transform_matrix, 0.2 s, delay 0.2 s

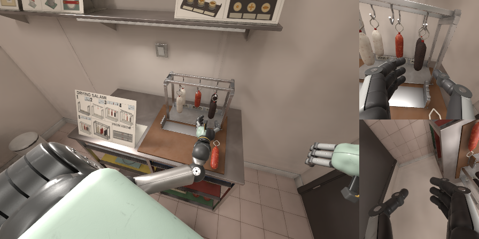R 525 -234 1197, 49 -1 -87, 1 100 -1, 45, tips 0 -32 145, 23 31 146, 0 31 147, -23 31 146. L 643 185 1033, 96 25 -15, 26 -96 8, 58, tips 0 38 145, 23 -37 147, 0 -37 147, -23 -37 147. Base. Camera 122 42 1587, 58 38 -72, 54 -84 0
right matrix: -0.871 0.008 0.492 0.525 0.004 1.000 -0.009 -0.234 -0.492 -0.006 -0.871 1.197; gripper: 0.045; thumb: 0.000 -0.032 0.145; index: 0.023 0.031 0.146; middle: 0.000 0.031 0.147; ring: -0.023 0.031 0.146
left matrix: 0.121 0.264 0.957 0.643 0.119 -0.961 0.250 0.185 0.985 0.084 -0.148 1.033; gripper: 0.058; thumb: 0.000 0.038 0.145; index: 0.023 -0.037 0.147; middle: 0.000 -0.037 0.147; ring: -0.023 -0.037 0.147
base: 0.000 0.000 0.000

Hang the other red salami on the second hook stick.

right matrix: -0.871 0.008 0.491 0.525 0.004 1.000 -0.010 -0.234 -0.491 -0.007 -0.871 1.197; gripper: 0.046; thumb: 0.000 -0.032 0.144; middle: 0.000 0.031 0.146
left matrix: 0.447 0.188 0.874 0.607 0.297 -0.953 0.053 0.151 0.844 0.236 -0.482 1.006; thumb: 0.000 0.039 0.145
